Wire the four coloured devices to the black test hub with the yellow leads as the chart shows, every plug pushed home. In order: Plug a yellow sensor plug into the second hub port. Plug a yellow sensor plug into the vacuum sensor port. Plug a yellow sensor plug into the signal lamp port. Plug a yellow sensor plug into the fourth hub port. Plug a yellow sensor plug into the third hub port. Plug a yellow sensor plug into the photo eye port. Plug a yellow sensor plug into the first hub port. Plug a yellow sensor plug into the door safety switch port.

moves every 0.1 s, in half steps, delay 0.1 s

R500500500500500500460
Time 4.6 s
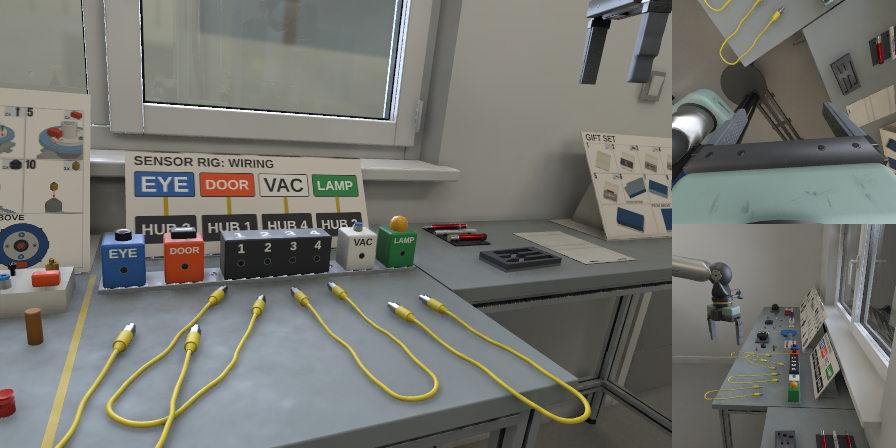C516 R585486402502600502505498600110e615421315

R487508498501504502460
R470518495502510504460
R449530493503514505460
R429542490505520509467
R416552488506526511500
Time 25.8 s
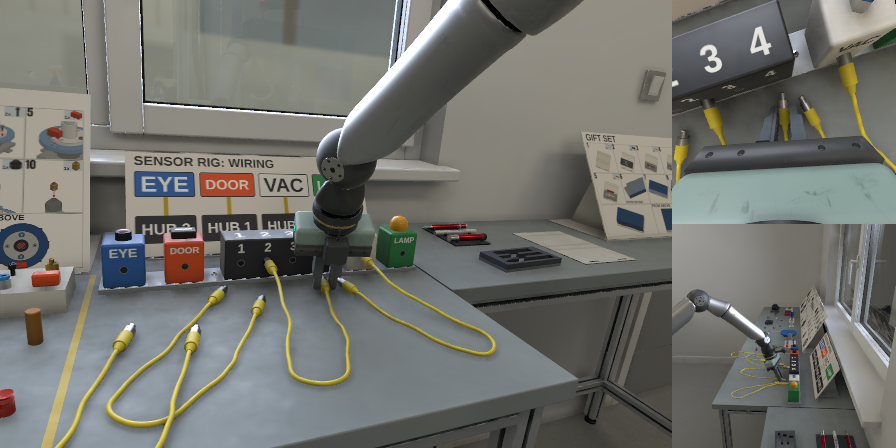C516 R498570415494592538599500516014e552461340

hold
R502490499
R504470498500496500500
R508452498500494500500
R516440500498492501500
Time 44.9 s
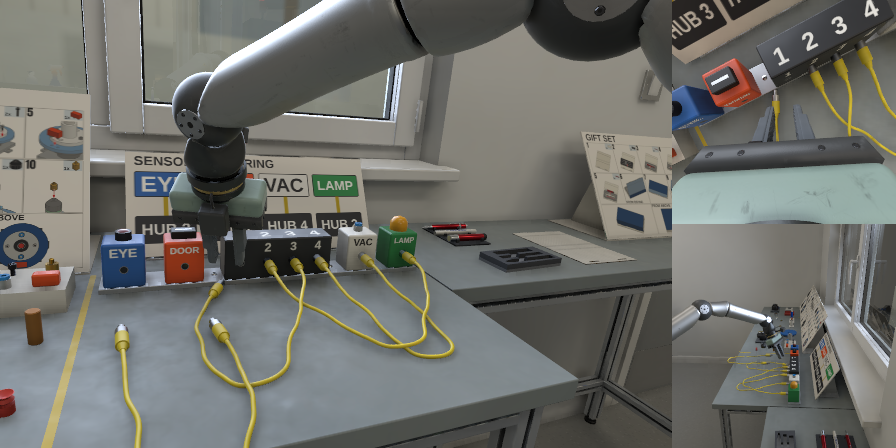C516 R460556398501589545600500496026e535480328

R485506492502504499500
R497504499
hold
hold
hold
R500516509
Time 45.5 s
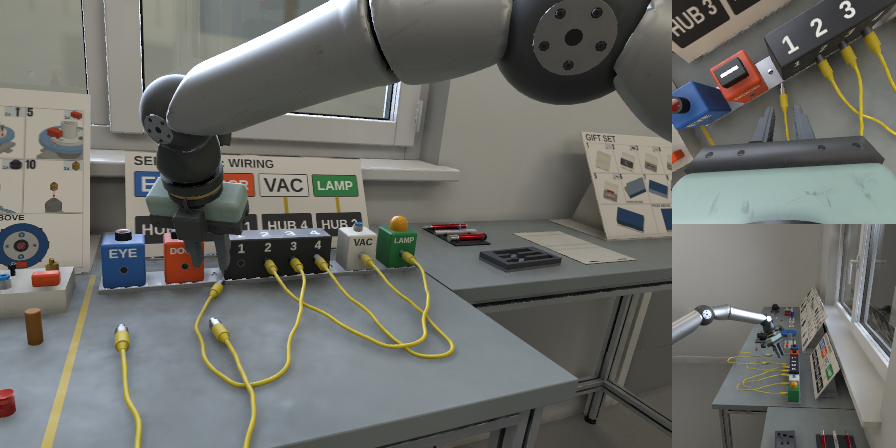C516 R458557397503589546600500494026e534483328

R500530516
R500540521
R500540521500498500500
R500538518
R501530515
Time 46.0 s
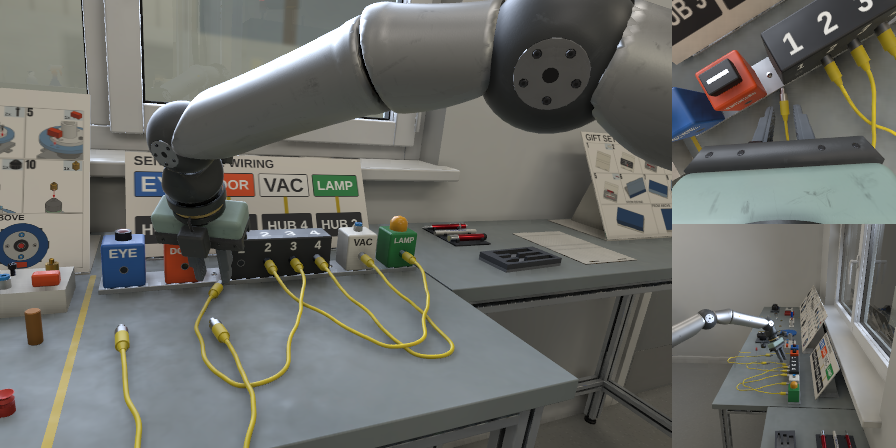C516 R459566401503589545600500495026e533490331

R500518509
R500510504
R499504503
hold
hold
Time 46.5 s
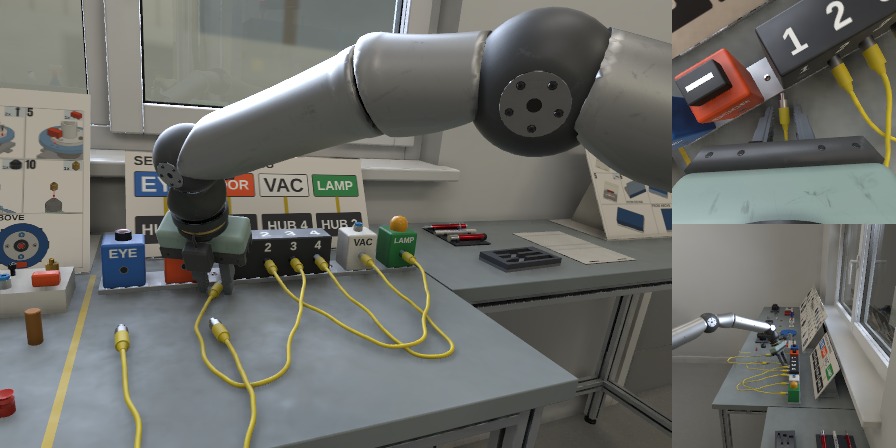C516 R459570403502589546600500495026e533493332

hold
R500500500500500500474
hold
hold
hold
R499492494500496504500
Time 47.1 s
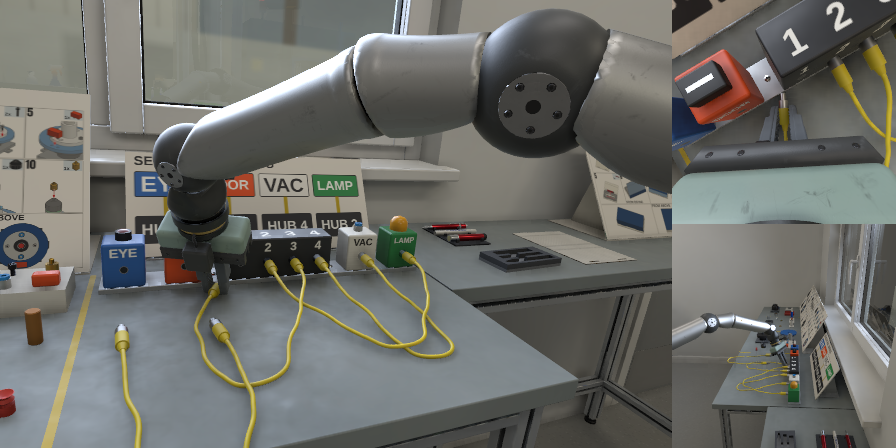C516 R459570403502589546600500495014e533493333

R496478484497490511500
R489464474495484516500
R481462469495482521500
R469472467496480522500
R452488469496478522500
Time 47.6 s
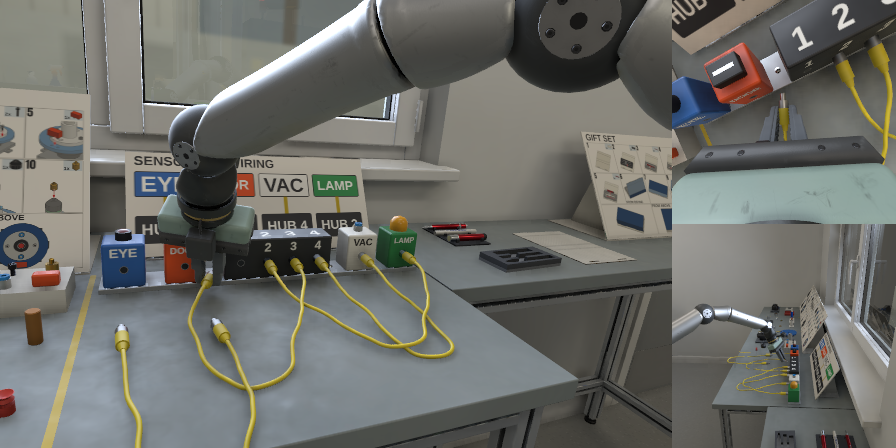C516 R456564398487589543599512506014e536479329

R443500474496478522500
R441504475496478522500
R440502473494478523500
R440502473494480523500
R446502479495482521500
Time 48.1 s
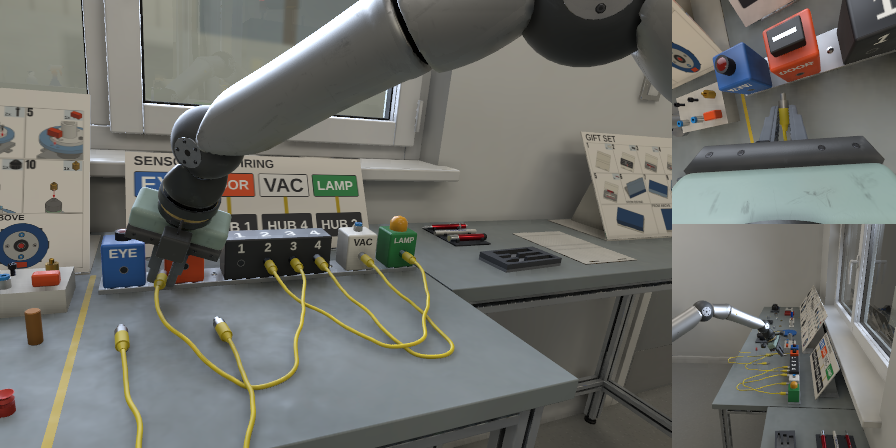C516 R441562391460585535591533525014e538477332

R457500487497486515500
R471500497498492508500
R485500506
R495500507
R498500505501500502500
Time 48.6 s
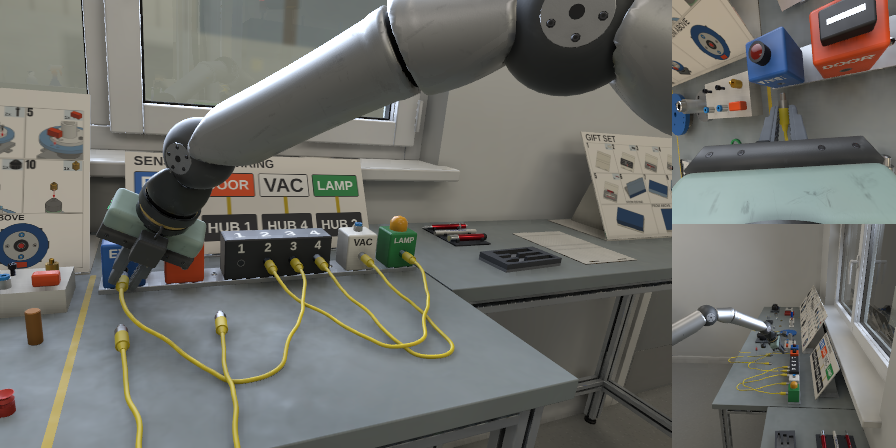C516 R431563389447580528584543533014e538482337

hold
hold
R500500500
hold
hold
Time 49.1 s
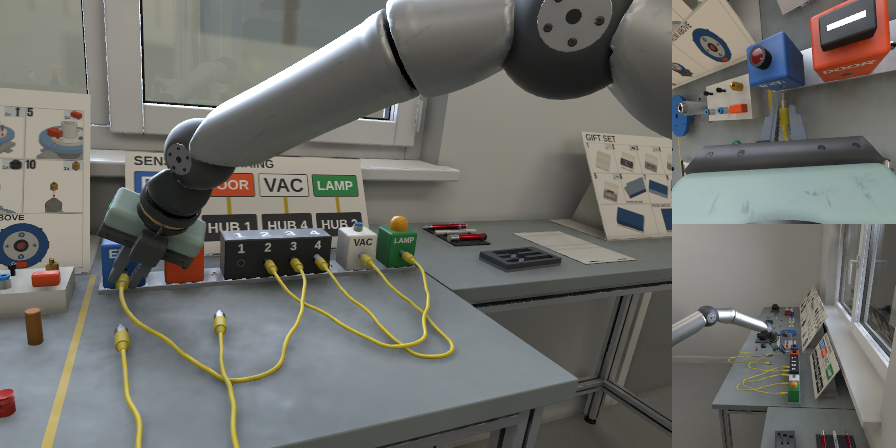C516 R431563389447580528584544533014e538482337

R497500506
R493500513
R493500513
R495498512503500501500
R494500514
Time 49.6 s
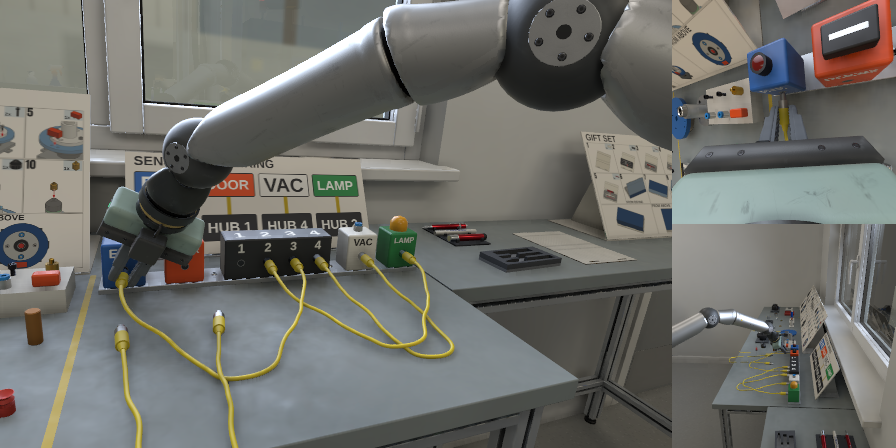C516 R430563391447580528584544533014e538484338

R492500520
R488500524
R487500527
hold
hold
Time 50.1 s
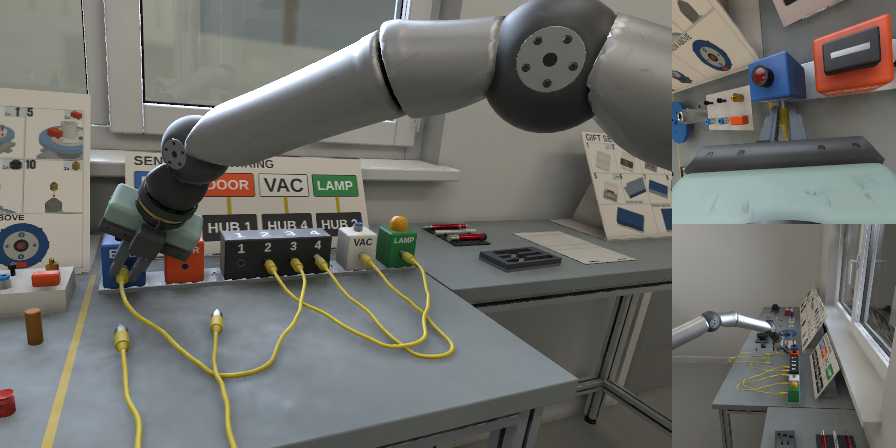C516 R429563394448581527584543533014e537489340

R494500510
R496500505
R499500503
R498500501
hold
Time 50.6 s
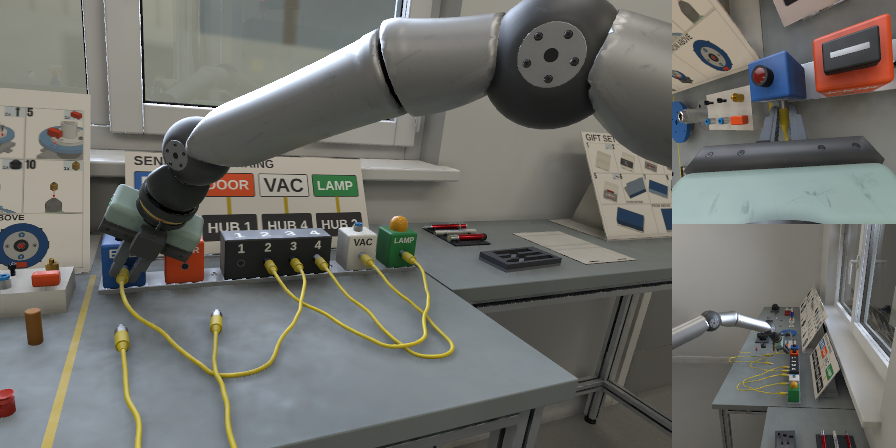C516 R429563394447580528583544534014e537487340

hold
R499498503498500501500
R498498505497498499500
R493498513
R489498522500500500500
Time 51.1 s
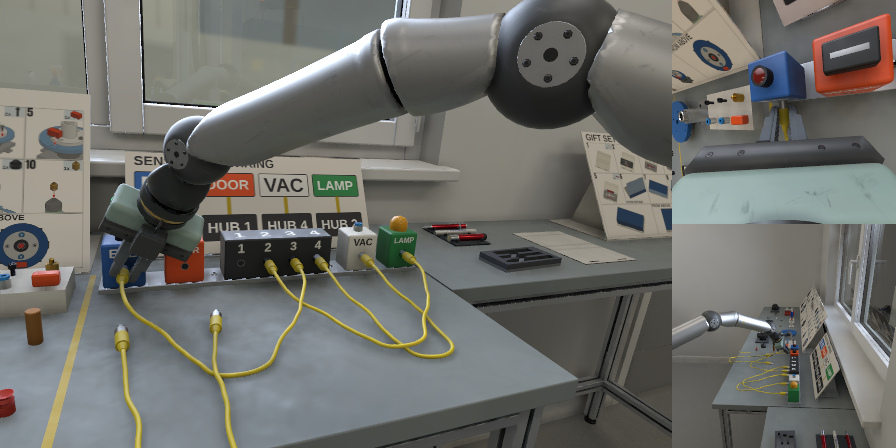C516 R429563394447581527584544533014e537488341

R489500522
hold
R493498513
R496498505
R498498501
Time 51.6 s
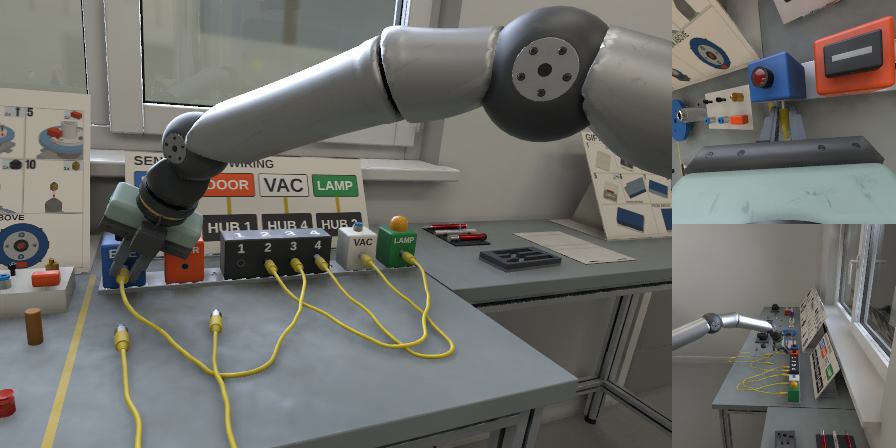C516 R429563394448582525584543533014e537489341

R500498500
hold
hold
R499498503498500501500
R498498505497498499500
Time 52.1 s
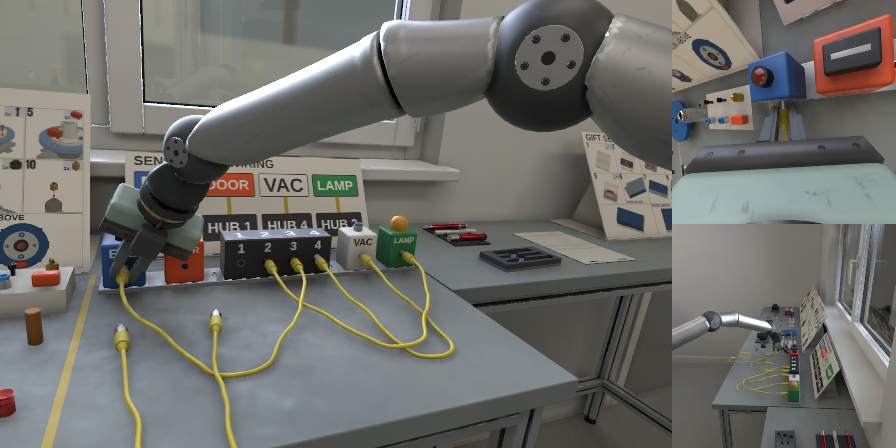C516 R429563394447581526584544533014e537489341

R492498515
R488500524500500500500
R487500527
R488500524
R491498514
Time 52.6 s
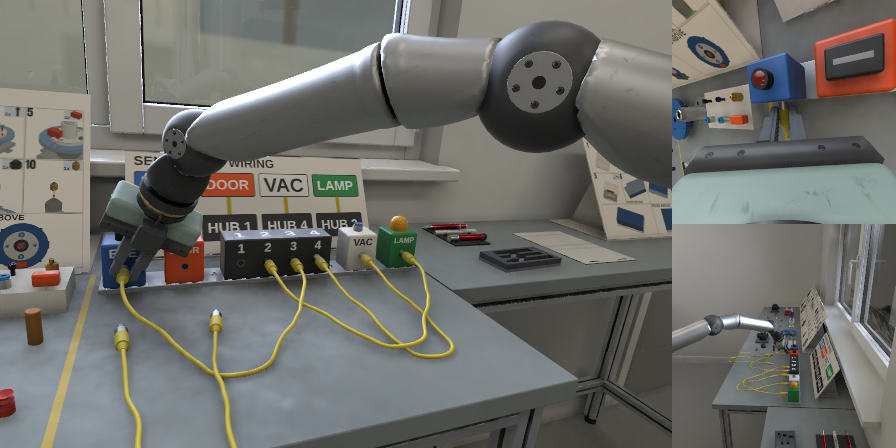C516 R428563394449583522584543533014e537493343

R497498504
R500498500
R499498498
hold
hold
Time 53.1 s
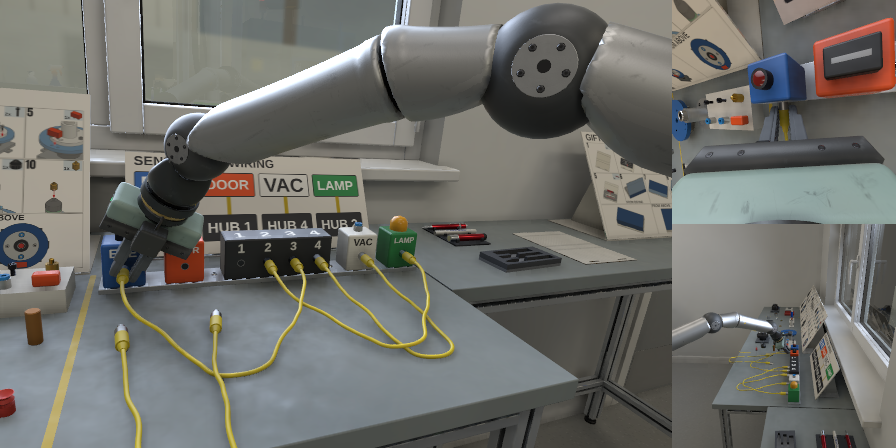C516 R428563394448582525584544533014e537490342

R502498499500500500512
hold
hold
hold
R499492498
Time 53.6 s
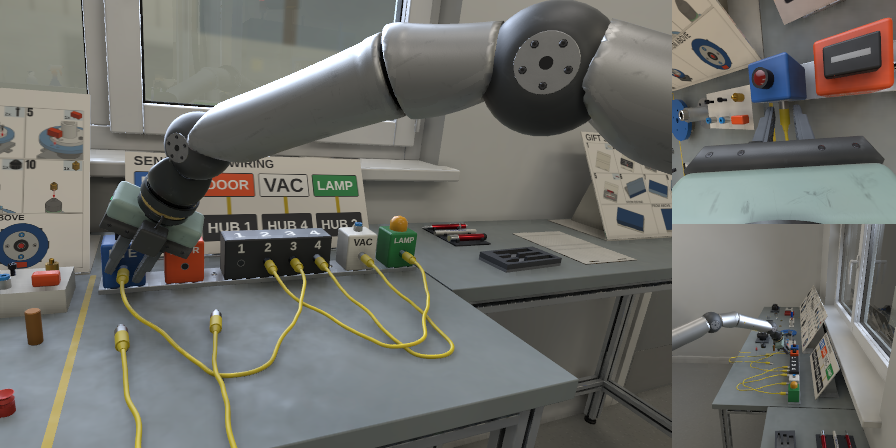C516 R429562394448582524584544533026e538489342

R500472496
R510458490501502497500
R528460481503504494500e515440485
R548474470504504486500e516432471
R567492464507508478500e510434451
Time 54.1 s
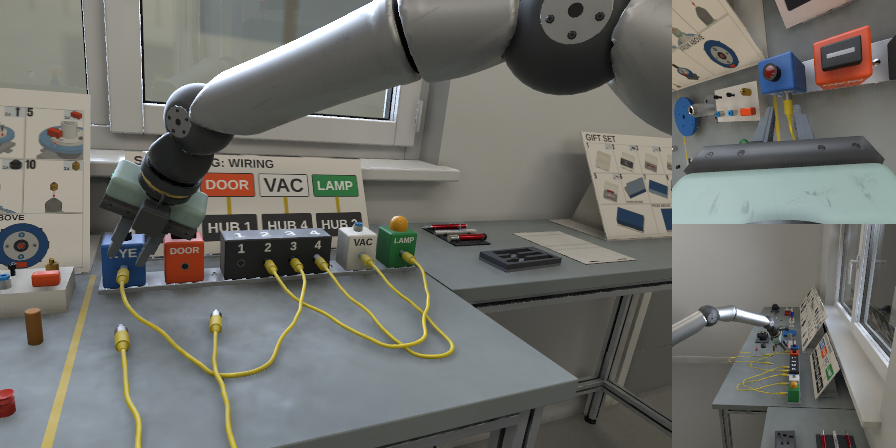C516 R433554391451583527586540533026e539481340

R579506458510510472500
R584508458509512470500
R584510458509512470500
R584510458509512470500
R577508461508510473500
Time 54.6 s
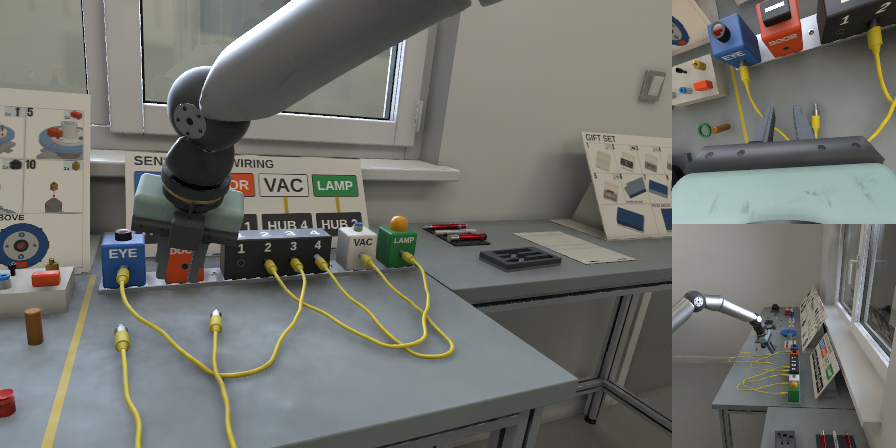C516 R456556377479590538596512525026e542463321

R563504469508508477500
R541506478505506484500
R519508490
hold
hold
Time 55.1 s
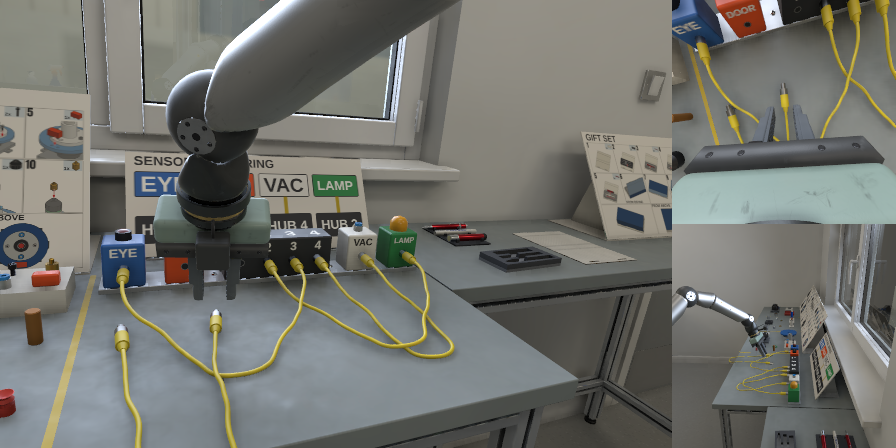C516 R466557373491591541598500521026e543460314

R500502500
hold
hold
R499514507500498500500
R498530513
R496540518
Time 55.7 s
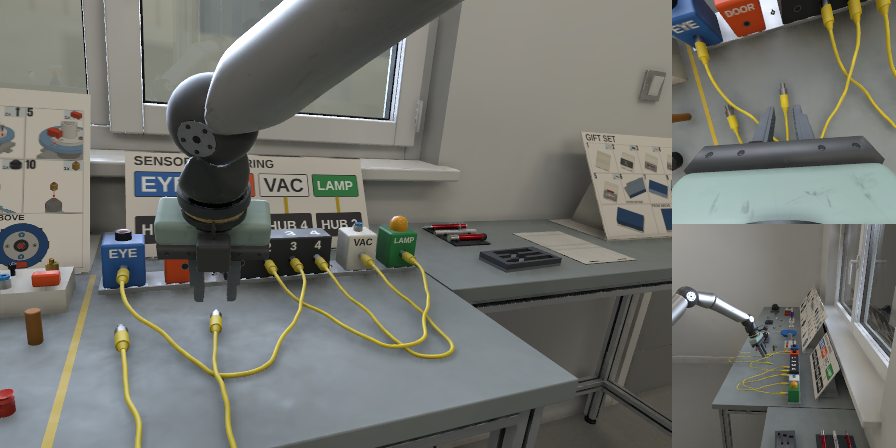C516 R466560374490591541598500522026e542462315

R494540519500498500500
R495538516
R496530514
R498518508
R498510505
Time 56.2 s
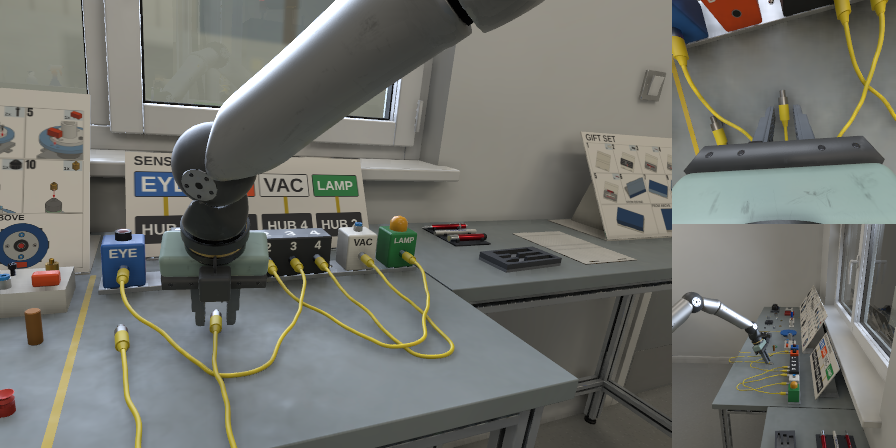C516 R465569378490591541597500523026e539468318

hold
hold
hold
R500500500500500500474
hold
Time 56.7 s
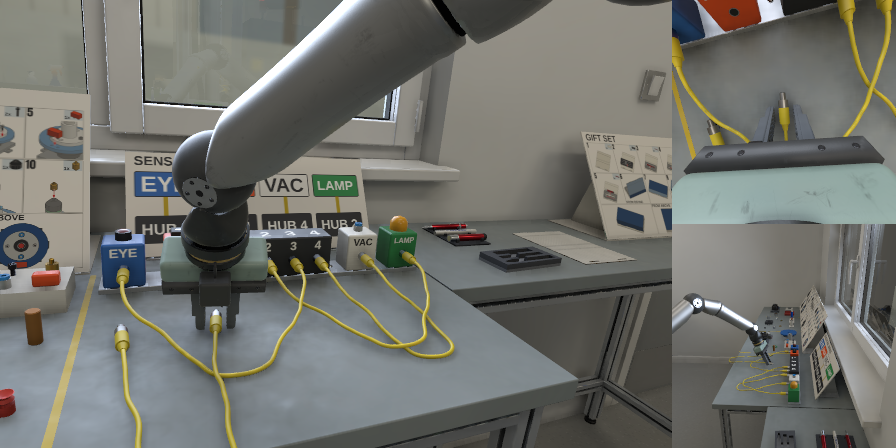C516 R465570378490591541597500523026e538469318

hold
hold
R500496500
R500478504499496503500
R503460514498494505500
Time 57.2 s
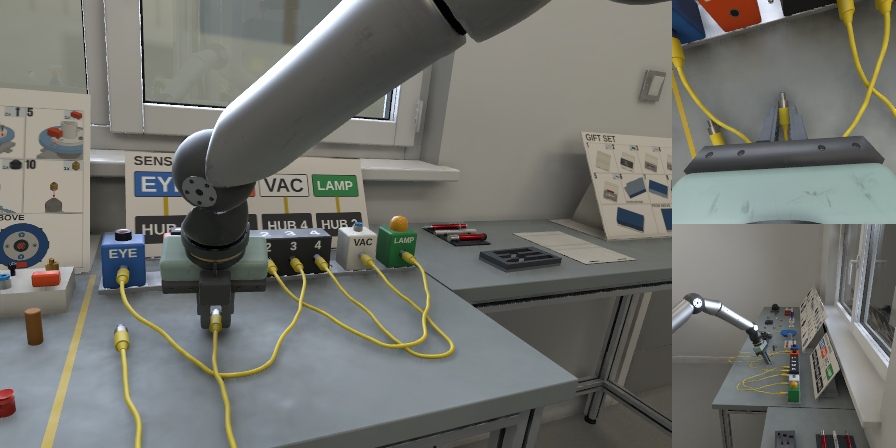C516 R465568379489591541597501524014e539467319

R509462543497490506500
R516476568497488506500
R519492583496488509500
R518500581497488511500
R512502569498490508500
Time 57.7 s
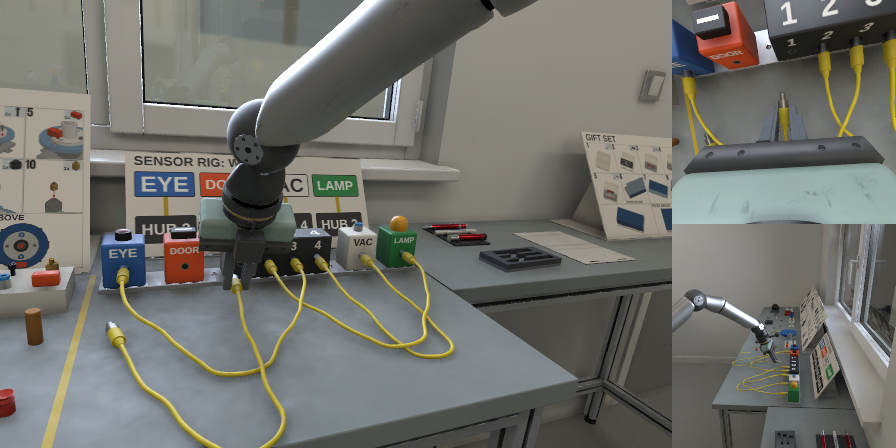C516 R469563396478590537594509534014e547463333

R506500549497494504500
R499502528
R497502515
R497500506501500502500
R498500505
